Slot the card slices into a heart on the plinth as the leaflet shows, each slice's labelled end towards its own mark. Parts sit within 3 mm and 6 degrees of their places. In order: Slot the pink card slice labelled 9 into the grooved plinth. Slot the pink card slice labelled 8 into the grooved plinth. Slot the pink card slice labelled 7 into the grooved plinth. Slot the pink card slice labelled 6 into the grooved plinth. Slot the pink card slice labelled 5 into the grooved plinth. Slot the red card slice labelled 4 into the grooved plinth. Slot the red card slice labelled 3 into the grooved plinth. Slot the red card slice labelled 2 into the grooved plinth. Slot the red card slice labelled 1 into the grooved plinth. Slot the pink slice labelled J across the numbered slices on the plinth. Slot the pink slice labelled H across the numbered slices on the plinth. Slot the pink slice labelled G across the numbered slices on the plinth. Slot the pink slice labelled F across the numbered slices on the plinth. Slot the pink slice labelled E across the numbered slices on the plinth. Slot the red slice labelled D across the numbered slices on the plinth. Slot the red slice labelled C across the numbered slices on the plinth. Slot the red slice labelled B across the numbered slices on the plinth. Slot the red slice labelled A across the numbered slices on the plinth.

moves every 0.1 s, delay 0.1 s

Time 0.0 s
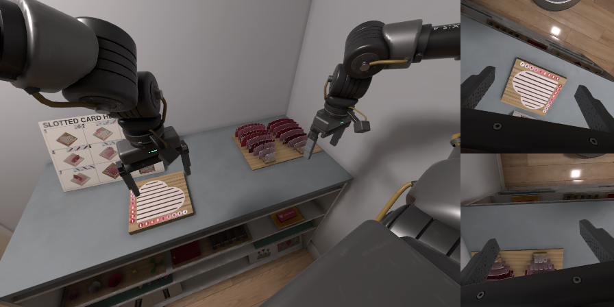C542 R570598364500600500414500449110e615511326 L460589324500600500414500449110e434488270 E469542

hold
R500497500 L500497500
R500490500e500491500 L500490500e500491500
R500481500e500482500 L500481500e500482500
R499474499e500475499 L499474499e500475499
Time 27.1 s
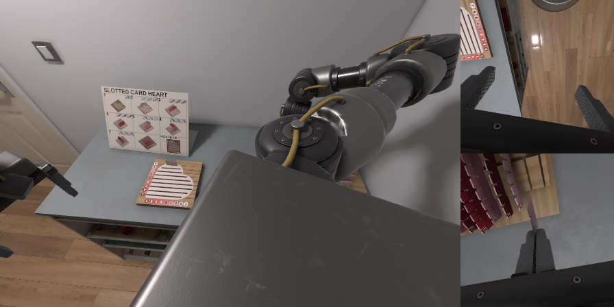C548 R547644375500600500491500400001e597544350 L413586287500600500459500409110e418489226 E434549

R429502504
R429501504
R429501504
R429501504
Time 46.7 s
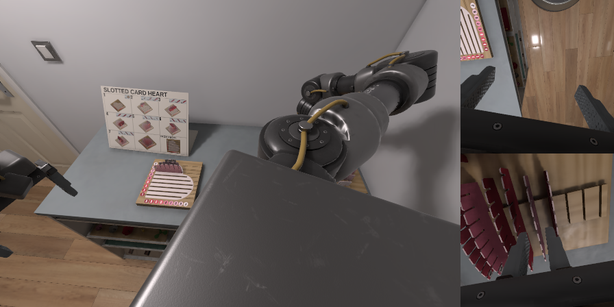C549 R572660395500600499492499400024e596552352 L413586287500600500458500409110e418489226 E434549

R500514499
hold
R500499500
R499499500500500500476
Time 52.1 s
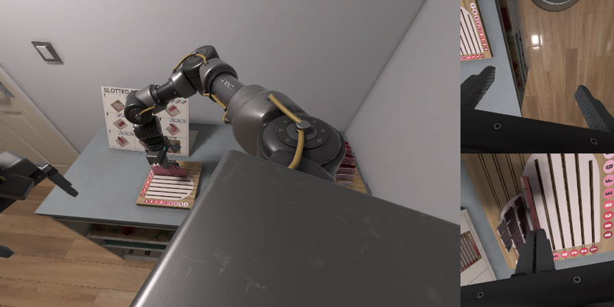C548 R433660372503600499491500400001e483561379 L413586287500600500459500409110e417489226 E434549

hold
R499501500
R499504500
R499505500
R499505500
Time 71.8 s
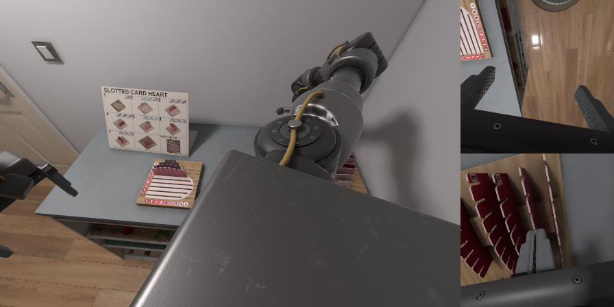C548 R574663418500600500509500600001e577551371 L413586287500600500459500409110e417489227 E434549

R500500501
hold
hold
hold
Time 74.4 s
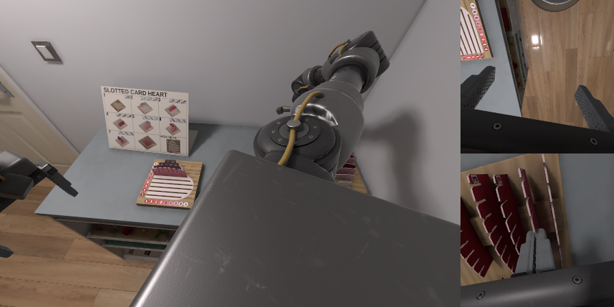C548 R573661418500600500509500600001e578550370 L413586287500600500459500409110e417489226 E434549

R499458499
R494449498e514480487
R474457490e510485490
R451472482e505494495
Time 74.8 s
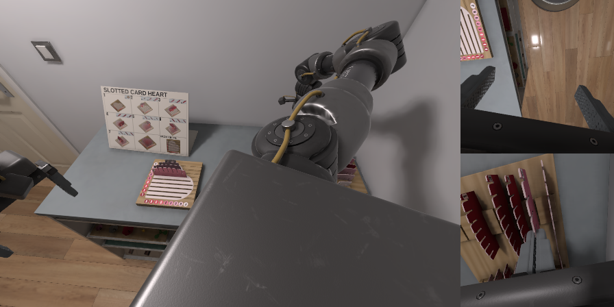C549 R573647418500600501509499600001e583543365 L413586287500600500458500409110e417489226 E434549

R435488476e498501502
R430497475e490505509
R430502475499500500500e483509515
R431502474e477512519
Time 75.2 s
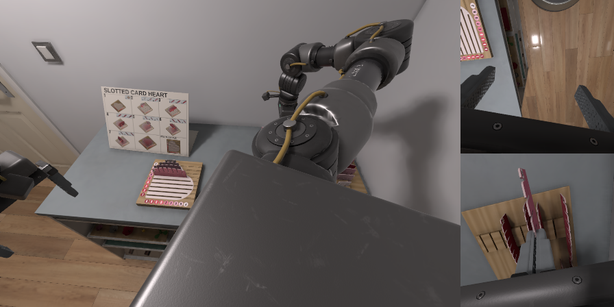C548 R551640410500600501509499600001e583543365 L413586287500600500459500409110e417489226 E434549

R431501475
R432501475
R431502474
R432502474
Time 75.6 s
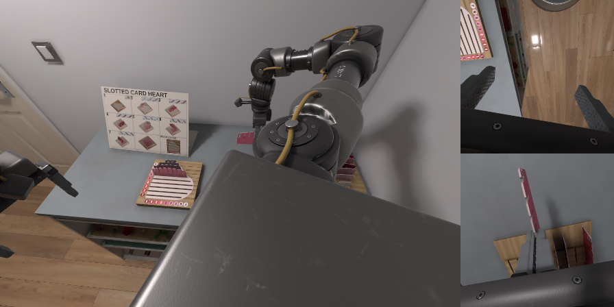C548 R524641400500600501509499600001e572547374 L413586287500600500459500409110e417489226 E434549

R430502475
R430501475
R431501475
R431501474
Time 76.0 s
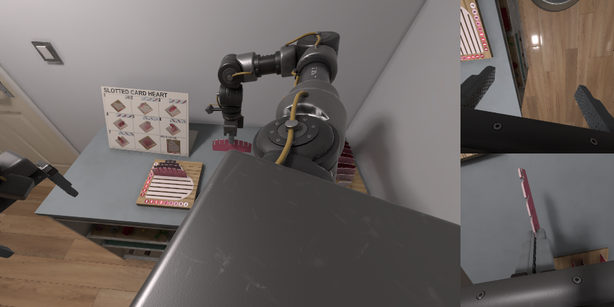C548 R497641390500600500509500600001e553553383 L413586287500600500459500409110e417489226 E434549

R431502474e432509512
R431502474e427497508
R431501475e425487503
R432500475e423480497 Le500501500
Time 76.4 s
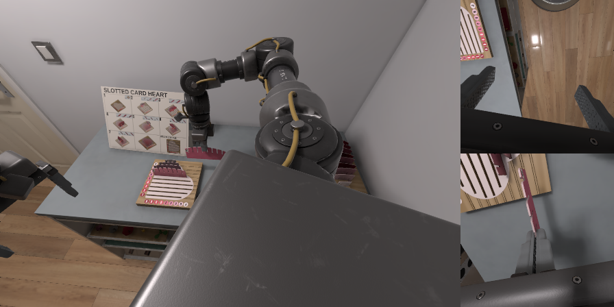C548 R470642380500600500509500600001e527557388 L413586287500600500459500409110e417489226 E434549

R435500475e426479491 Le500501501
R439500478e434486487
R451500482e449495486
R465501486e464499488
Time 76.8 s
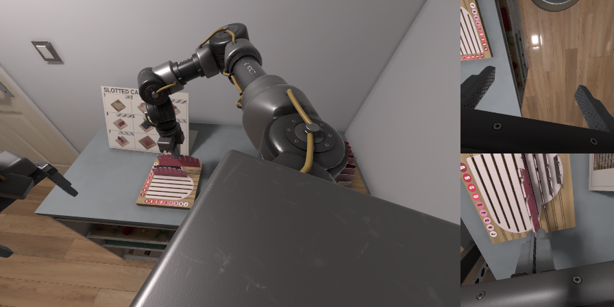C548 R445642371501600500509500600001e498550385 L413586287500600500459500409110e417489226 E434549

R482500493e483500495
R493500497
R500500500
hold
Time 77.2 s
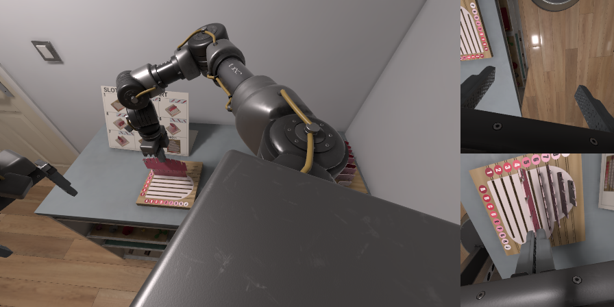C548 R435642367501600500509500600001e488549382 L413586287500600500459500409110e417489226 E434549

hold
R500508500
R500518500500500498500
R501529500500500497500
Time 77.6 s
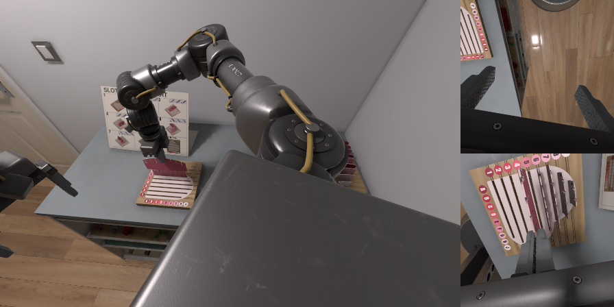C548 R435643367500600500509500600001e488550382 L413586287500600500458500409110e417489226 E434549

R501534500500501497500
R501531501
R500523500
R500512500
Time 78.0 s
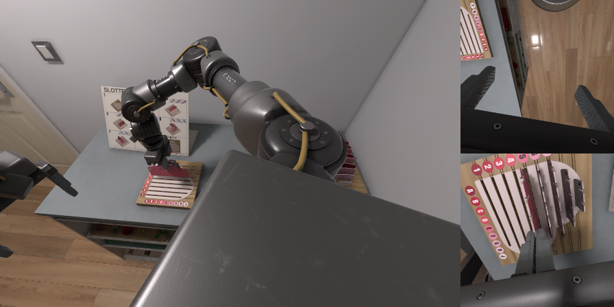C548 R435655367504600500510500600001e484557380 L413586287500600500458500409110e417489226 E434549

hold
hold
hold
hold
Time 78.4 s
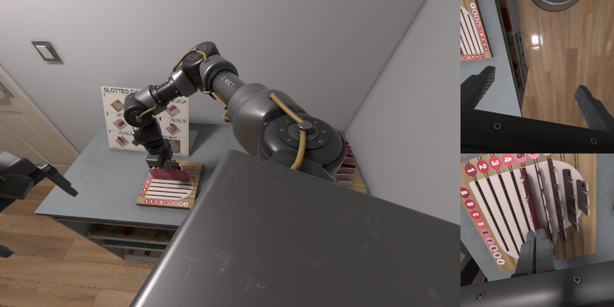C548 R435658367504600500510500600001e483559380 L413586287500600500459500409110e417489226 E434549

R499501499
R499504499
R500505499
R500505500
R499504500
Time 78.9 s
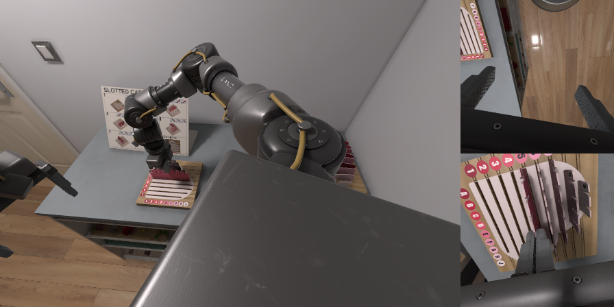C548 R435660367504600500510500600001e483560379 L413586287500600500459500409110e417489226 E434549

R498503500
R497502500
R499503499500500501500
R500505499500500502500
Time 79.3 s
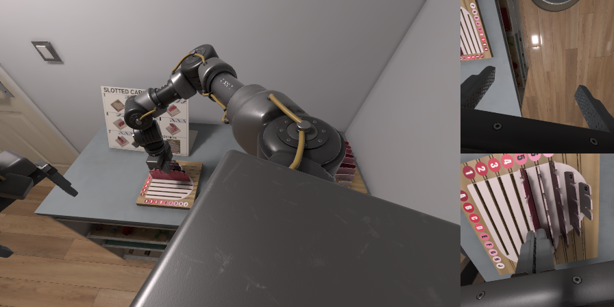C548 R434661367504600500510500600001e482560379 L413586287500600500459500409110e417489226 E434549

R501506499500500503500
R501506500
R501504500500500502510
R500502500500500501507
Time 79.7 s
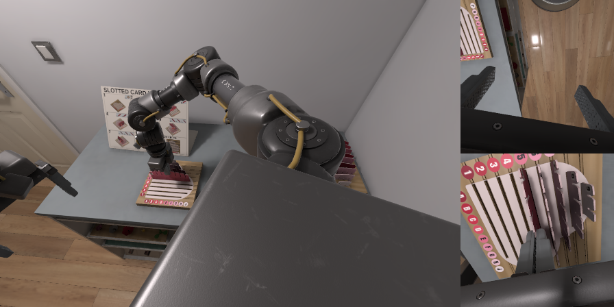C548 R435663367501600500510500600001e484562380 L413586287500600500458500409110e417489226 E434549

hold
hold
hold
hold
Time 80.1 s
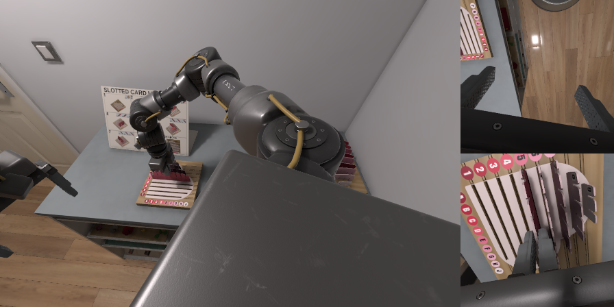C548 R435664367500600500509500600006e485562380 L413586287500600500459500409110e417489226 E434549

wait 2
R500489500
R502476501
R512462506
R527459512500500500518
R545468520e548478517
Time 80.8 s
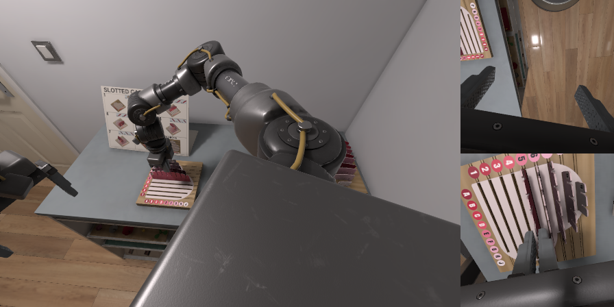C548 R436656368500600500509500600006e488558382 L413586287500600500459500409110e417489226 E434549

R559482527
R567494531
R568498532
R568499531500499499500
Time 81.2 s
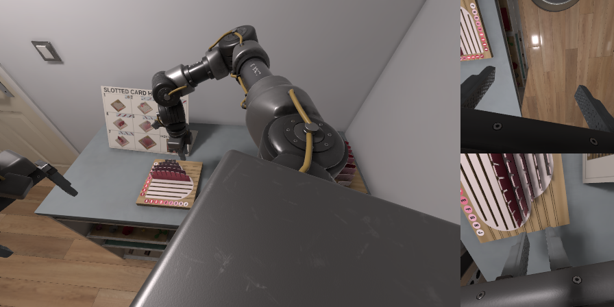C548 R457647378500600500510500600024e510552388 L413586287500600500459500409110e417489226 E434549

R567499530
R567499530
R567499531
R567499531
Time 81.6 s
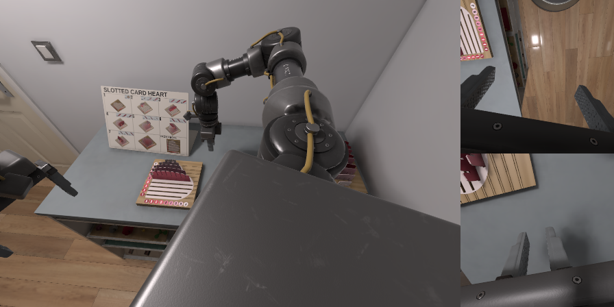C548 R483646390500600500509500600024e538552387 L413586287500600500459500409110e417489226 E434549

R567499531
R567499531
R567499531
R566499531e537504480
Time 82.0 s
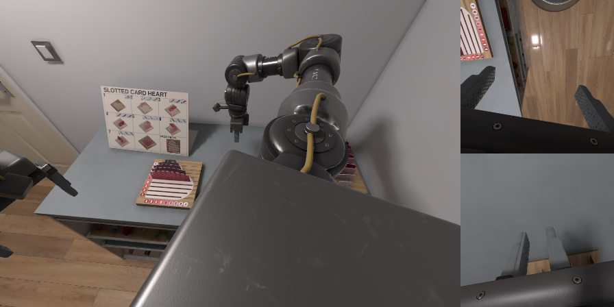C548 R510646402500600500509500600024e560554380 L413586287500600500458500409110e417489226 E434549

R567499531500500500500e531502483
R566500530e523493487
R566500531
R564499531
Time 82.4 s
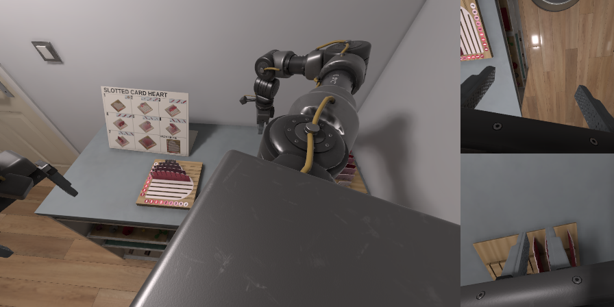C548 R536646415500600499509501600024e573554373 L413586287500600500459500409110e417489226 E434549

R558498528
R547499522
R535499516
R518499509
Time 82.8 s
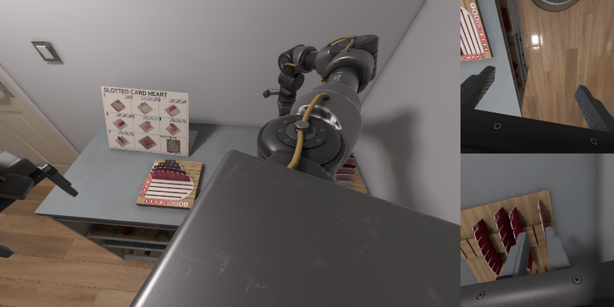C548 R559646425500600500509500600024e575551372 L413586287500600500458500409110e417489226 E434549

R506499504
R500500501
hold
R500500499
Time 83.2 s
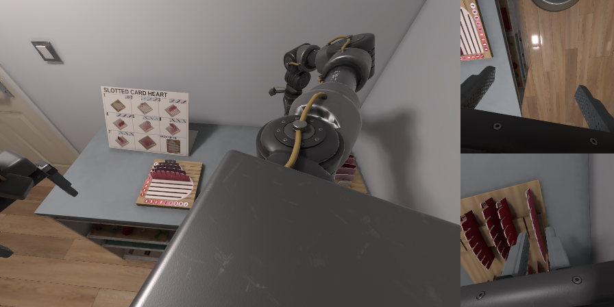C548 R564646428500600500508500600024e574551373 L413586287500600500459500409110e417489226 E434549

R503502498
R510505497
R518511495
R525519494
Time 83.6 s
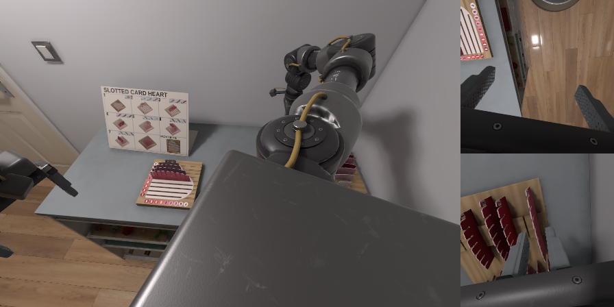C548 R566647427500600500508500600024e574551372 L413586287500600500459500409110e417489226 E434549

R523528494e501509498
R515535497e493512503
R506534499e487508508
R502526500e485502509
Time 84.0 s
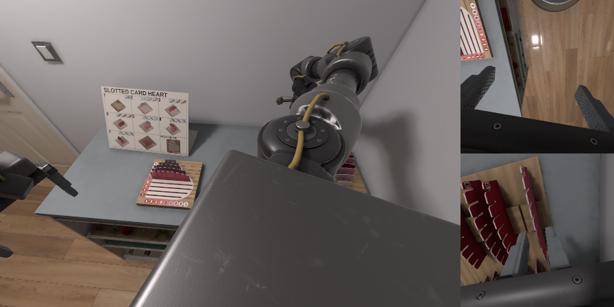C548 R574657426500600500509500600024e574554372 L413586287500600500458500409110e417489226 E434549

R500516499
hold
R500501499
hold
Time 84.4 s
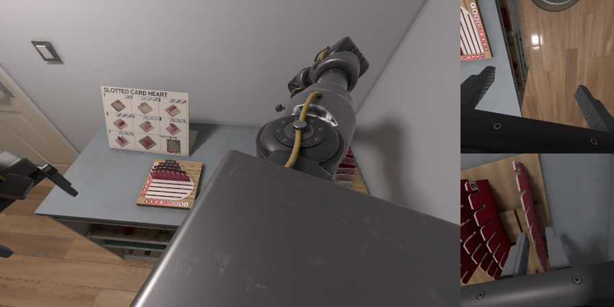C549 R574665425500600500508500600024e570555375 L413586287500600500459500409110e417489226 E434549

R500500500500500500476
hold
hold
hold
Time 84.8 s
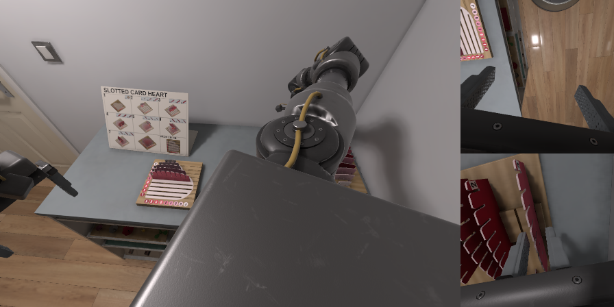C548 R574665425500600500509500600024e570555375 L413586287500600500459500409110e417489226 E434549

hold
hold
hold
hold
